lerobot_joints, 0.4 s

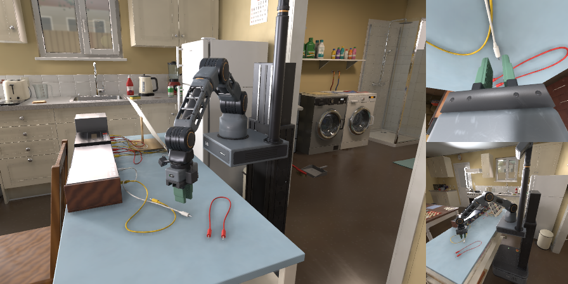R joints -44 55 75 3 50 -79, 458 393 67, -2 3 -100, -86 -52 0, 22. Torso joints 528. Base. Camera 704 1126 472, -41 -87 -28, -90 43 1
{"j1.pos": -43.9, "j2.pos": 54.7, "j3.pos": 75.2, "j4.pos": 2.9, "j5.pos": 49.5, "j6.pos": -79.2, "grip.pos": 23, "t1.pos": 527.5, "forward.pos": 0.0, "left.pos": 0.0, "turn_left.pos": 0.0}

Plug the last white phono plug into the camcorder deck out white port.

{"j1.pos": -41.3, "j2.pos": 58.7, "j3.pos": 76.2, "j4.pos": 13.0, "j5.pos": 44.6, "j6.pos": -91.9, "grip.pos": 23, "t1.pos": 527.5, "forward.pos": 0.0, "left.pos": 0.0, "turn_left.pos": 0.0}
